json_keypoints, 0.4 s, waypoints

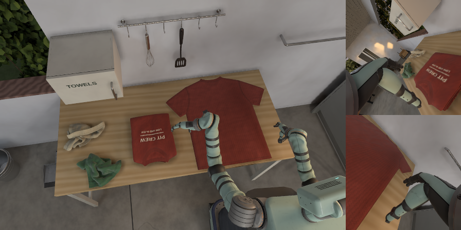R 486 -150 980, 0 0 -100, 100 0 0, 81, tips 13 -10 103, 18 89 104, 3 90 105. L 479 449 1133, 2 26 -97, -8 -96 -26, 81, tips 13 10 103, 18 -89 104, 3 -90 105. Base. Camera -51 535 2335, 46 -3 -89, -7 -100 0
{"right": {"points": [486.3, -149.8, 1099.7, 435.7, -149.8, 979.9, 536.3, -149.7, 979.6], "thumb": [12.6, -10.3, 103.3], "index": [17.8, 89.0, 104.3], "middle": [3.4, 89.6, 105.3]}, "left": {"points": [476.9, 418.6, 1248.8, 475.3, 401.0, 1119.9, 483.6, 497.9, 1145.9], "thumb": [12.7, 10.3, 103.3], "index": [17.8, -89.0, 104.3], "middle": [3.4, -89.5, 105.3]}, "base": [0.0, 0.0, 0.000]}

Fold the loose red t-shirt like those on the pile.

{"right": {"points": [486.1, -149.8, 1099.7, 435.6, -149.8, 979.8, 536.2, -149.8, 979.6]}, "left": {"points": [476.9, 418.6, 1248.9, 475.2, 401.0, 1120.0, 483.5, 497.8, 1145.9]}, "base": [6.9, 25.1, -0.179]}
